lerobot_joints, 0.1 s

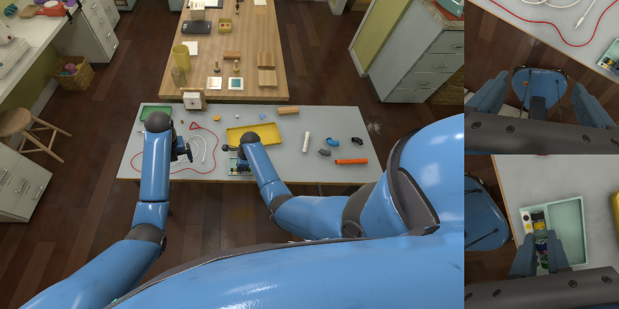R joints 3 14 68 9 -79 106, 523 -209 42, 6 15 -99, 94 -35 0, 20. L joints -21 23 91 0 -113 -162, 530 45 237, 0 0 -100, -6 -100 0, 94. Torso joints 845. Base. Camera 94 -22 935, 49 -17 -86, -33 -94 0
{"right_j1.pos": 3.5, "right_j2.pos": 13.8, "right_j3.pos": 67.9, "right_j4.pos": 8.8, "right_j5.pos": -78.9, "right_j6.pos": 105.6, "right_grip.pos": 21, "left_j1.pos": -20.7, "left_j2.pos": 22.6, "left_j3.pos": 90.8, "left_j4.pos": 0.2, "left_j5.pos": -113.1, "left_j6.pos": -162.4, "left_grip.pos": 100, "t1.pos": 845.0, "forward.pos": 0.0, "left.pos": 0.0, "turn_left.pos": 0.0}

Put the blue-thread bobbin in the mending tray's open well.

{"right_j1.pos": 3.5, "right_j2.pos": 13.6, "right_j3.pos": 69.1, "right_j4.pos": 8.8, "right_j5.pos": -80.0, "right_j6.pos": 105.8, "right_grip.pos": 18, "left_j1.pos": -20.7, "left_j2.pos": 22.6, "left_j3.pos": 90.7, "left_j4.pos": 0.2, "left_j5.pos": -113.1, "left_j6.pos": -162.4, "left_grip.pos": 100, "t1.pos": 845.0, "forward.pos": 0.1, "left.pos": 0.0, "turn_left.pos": 0.0}
